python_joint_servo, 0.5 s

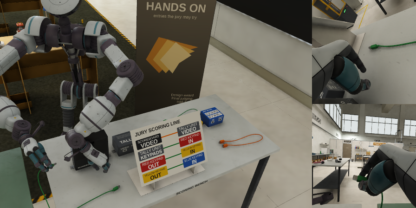R joints 87 22 -95 78 -26 -16 138, 876 172 250, 34 71 -61, 78 16 61, 8, tips 21 43 153, 30 72 155, 6 71 154. L joints 103 37 -125 83 74 -90 123, 702 364 60, -25 4 -97, -20 -98 1, 11, tips 21 -36 153, 23 -80 155, 8 -54 93. Torso joints 556. Base. Camera 1729 682 1268, -81 -3 -58, -9 99 6
right.servo_j([1.514, 0.389, -1.651, 1.361, -0.453, -0.278, 2.417])
right.gripper.move(0.008)
right.move_thumb(0.021, 0.043, 0.153)
right.move_index(0.030, 0.072, 0.155)
right.move_middle(0.006, 0.071, 0.154)
left.servo_j([1.803, 0.647, -2.180, 1.452, 1.292, -1.568, 2.154])
left.gripper.move(0.011)
left.move_thumb(0.021, -0.036, 0.153)
left.move_index(0.023, -0.080, 0.155)
left.move_middle(0.008, -0.054, 0.093)
torso.move(0.556)
base.move(0.000, 0.000, 0.000)

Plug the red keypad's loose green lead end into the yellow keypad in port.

right.servo_j([1.514, 0.388, -1.650, 1.359, -0.453, -0.278, 2.417])
right.gripper.move(0.000)
right.move_thumb(0.024, 0.066, 0.145)
right.move_index(0.029, 0.055, 0.149)
right.move_middle(0.006, 0.065, 0.151)
left.servo_j([1.789, 0.639, -2.182, 1.442, 1.285, -1.568, 2.158])
